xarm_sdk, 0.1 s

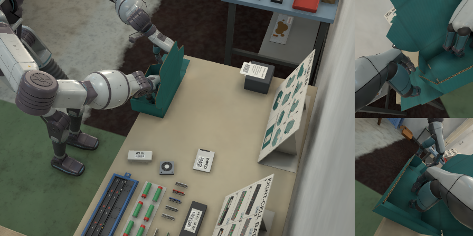R 641 -42 845, 15 3 -99, 1 100 3, 26, tips 22 36 153, 30 84 155, 6 81 155. L 622 164 870, 11 0 -99, -99 0 -11, 56, tips 21 -20 153, 30 -96 155, 6 -96 154. Base. Camera 1212 -1197 2352, -23 57 -79, 94 34 -3
right.set_servo_cartesian([640.6, -41.8, 844.6, 178.0, 8.6, 179.3])
right.set_gripper_position(186)
right.move_thumb(21.7, 36.0, 153.0)
right.move_index(30.2, 83.9, 155.2)
right.move_middle(5.7, 80.9, 154.6)
left.set_servo_cartesian([622.1, 163.9, 869.8, -173.6, 0.2, -90.1])
left.set_gripper_position(397)
left.move_thumb(21.1, -19.9, 153.3)
left.move_index(30.1, -95.8, 154.5)
left.move_middle(5.9, -95.9, 154.4)
base.move(0.0, 0.0, 0.0)

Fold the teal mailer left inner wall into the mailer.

right.set_servo_cartesian([639.4, -48.8, 826.6, 179.8, 8.4, 179.9])
right.set_gripper_position(66)
right.move_thumb(23.5, 36.2, 153.1)
right.move_index(30.5, 71.6, 152.4)
right.move_middle(5.6, 81.1, 154.6)
left.set_servo_cartesian([623.8, 157.4, 868.3, -173.7, 0.2, -90.1])
left.set_gripper_position(399)
left.move_thumb(20.9, -19.6, 153.3)
left.move_index(30.1, -96.0, 154.6)
left.move_middle(5.9, -96.2, 154.5)
base.move(0.0, -0.1, 0.0)
